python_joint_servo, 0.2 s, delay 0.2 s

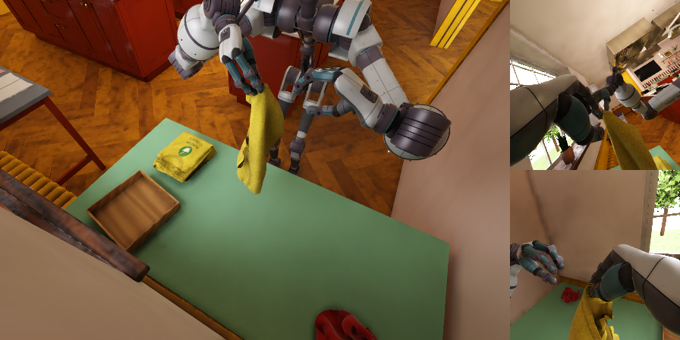R joints 96 23 -39 107 57 -76 67, 735 95 573, 10 69 -71, 95 14 27, 0, tips 22 50 154, 29 68 156, 6 61 154. L joints 90 44 -28 76 142 -81 -52, 731 238 586, -2 -82 -58, 2 58 -82, 42, tips 21 -27 153, 30 -89 154, 6 -89 155. Torso joints 485. Base. Camera 1232 350 974, -51 -26 -82, -48 88 2
right.servo_j([1.674, 0.406, -0.688, 1.873, 0.991, -1.319, 1.170])
right.gripper.move(0.000)
right.move_thumb(0.022, 0.050, 0.154)
right.move_index(0.029, 0.068, 0.156)
right.move_middle(0.006, 0.061, 0.154)
left.servo_j([1.570, 0.762, -0.483, 1.331, 2.481, -1.415, -0.914])
left.gripper.move(0.042)
left.move_thumb(0.021, -0.027, 0.153)
left.move_index(0.030, -0.089, 0.154)
left.move_middle(0.006, -0.089, 0.155)
torso.move(0.485)
base.move(0.000, 0.000, 0.000)

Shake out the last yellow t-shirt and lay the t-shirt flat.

right.servo_j([1.736, 0.420, -0.719, 1.894, 0.915, -1.344, 1.128])
right.move_thumb(0.025, 0.078, 0.143)
right.move_index(0.029, 0.050, 0.148)
right.move_middle(0.007, 0.053, 0.150)
left.servo_j([1.505, 0.826, -0.440, 1.372, 2.477, -1.387, -0.922])
left.move_thumb(0.022, -0.027, 0.153)
left.move_index(0.030, -0.088, 0.154)
left.move_middle(0.006, -0.090, 0.154)
